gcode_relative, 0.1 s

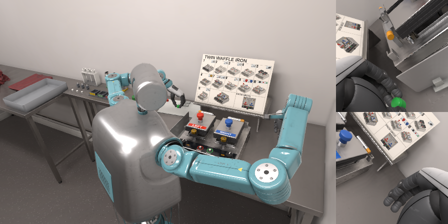R 494 -343 290, 0 0 -100, 77 64 0, 34, tips 15 22 125, 23 71 126, 6 71 125. L 468 321 132, 1 1 -100, -62 79 0, 11, tips 15 -34 124, 23 -61 125, 6 -58 125. Base. Camera -252 -741 909, 43 72 -54, 82 -56 -9

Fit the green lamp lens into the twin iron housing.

T1 G91 G1 X0.0 Y0.0 Z0.0 A0.0 B0.0 C0.0 S34.4
T2 G91 G1 X-18.9 Y-20.2 Z7.9 A0.1 B0.1 C-0.7 S0.0
